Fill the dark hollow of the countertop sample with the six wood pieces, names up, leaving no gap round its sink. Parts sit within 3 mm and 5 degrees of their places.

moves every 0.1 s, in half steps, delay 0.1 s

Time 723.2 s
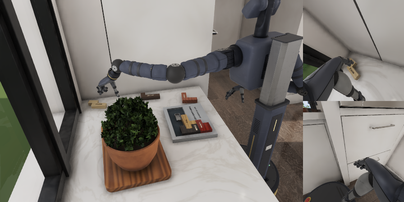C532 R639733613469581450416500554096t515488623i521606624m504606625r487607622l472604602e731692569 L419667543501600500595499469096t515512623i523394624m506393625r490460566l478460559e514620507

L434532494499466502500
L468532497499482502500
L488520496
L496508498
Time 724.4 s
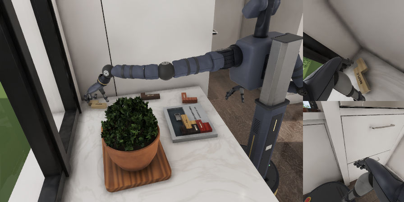C532 R639733613469581450416500554096t515488623i521606624m504606625r487607622l472604602e731692569 L407676542500600500599500489096t515512623i523394624m506393625r490460566l478460559e508624520

L499528502
L501522498
hold
L500502500
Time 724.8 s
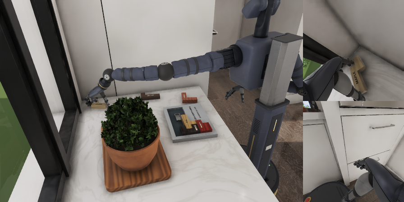C532 R639733613469581450416500554096t515488623i521606624m504606625r487607622l472604602e731692569 L407682542500600500599500489096t515512623i523394624m506393625r490460566l478460559e508626522

hold
hold
Lt500497501i500507501m500504500
Lt500489501m500512500
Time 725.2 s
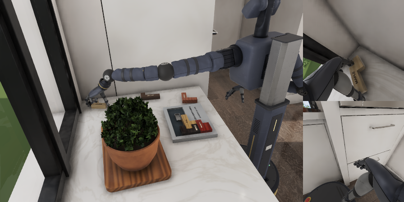C532 R639733613469581450416500554096t515488623i521606624m504606625r487607622l472604602e731692569 L407682543500600500599500489096t515512623i523395624m506394625r490460566l478460559e508626522

L502500501502500501500i500507500
Lt500495500i500505500m500505500
Lt500495501i500503501m500503500
Lt500481502i500509502m500509500r500500498l501500498
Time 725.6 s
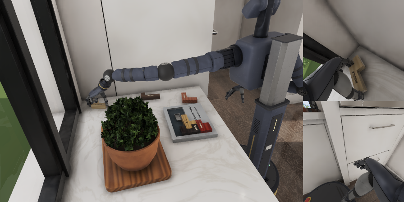C532 R639733613469581450416500554096t515488623i521606624m504606625r487607622l472604602e731692569 L407682543500600500599500489087t515505624i523403625m506402625r490460566l478460559e508626521

L500498500t501469502i499514502m500514500r500500497
L500488500t501470501m500514500l501500497
L502472501t502469500i499516501m499517499r500500497
L509446500500502500500t502466499i499519501m499519499r500500497l500500498
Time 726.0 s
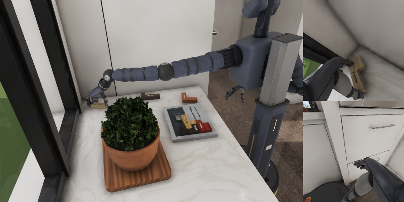C532 R639733613469581450416501554096t515488623i521606624m504606625r487607622l472604602e731692569 L407681543500600500599500489084t515502625i523403626m507403625r490460563l479460557e508625520

L522428500500510500500t502463498m500520499r500500497l500500498
L554432500500524500500m500519499r500500497l500500498
L585448500500538500500t501464498l500499498e547474396
L607468500500548500500t501465499i499518501m500518499r500499497l500499498e561482390
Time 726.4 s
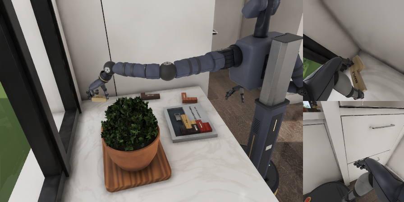C532 R639733613469581450416501554096t515488623i521606624m504606625r487607622l472604602e731692569 L412669543500600500598500480083t515502625i523404626m506404625r490460560l479460554e512621511

L620484501501552498500
L623494503501556498500t501467499i499517501l500499498
L623496503501556498500m499517499r499499499
L625494504501556498500
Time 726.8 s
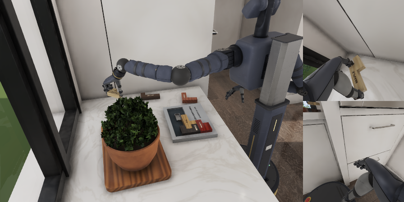C532 R639733613469581450416501554096t515488623i521606624m504606625r487607622l472604602e731692569 L440664543499600500581501441083t515502625i523404626m507404625r490459557l478459552e529617486

L625494504501556498500
L625494504501556498500t501468499i499516501r500498499
L623494503501558498500e556522459
L623496503500558496500t501469499m500516499e554526464
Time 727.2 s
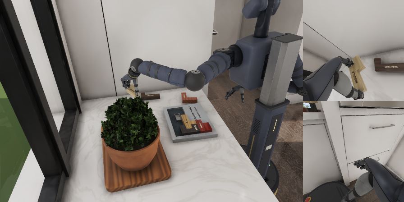C532 R639733613469581450416501554096t515488623i521606624m504606625r487607622l472604602e731692569 L466662544498600500551501414083t515502625i523404626m506404625r490457556l478458551e543620475

L623496503500556496500t501469500i500515501e547524472
L616494504501552498500t501470500m500515499
L606494503501548498500t501471500
L579496503501536498500
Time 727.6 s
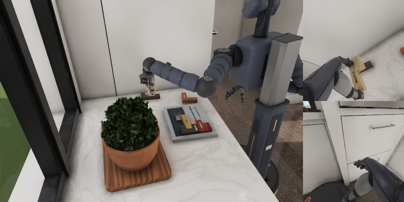C532 R639733613469581450416500554096t515488623i521606624m504606625r487607622l472604602e731692569 L492661545498600500514500401083t515502625i524404626m507404625r490457556l478458551e553624469

L550498502500524496500t501472500i499514501
L524498501500512496500i499513501m500514499
L506500501501504498500t501473500
hold
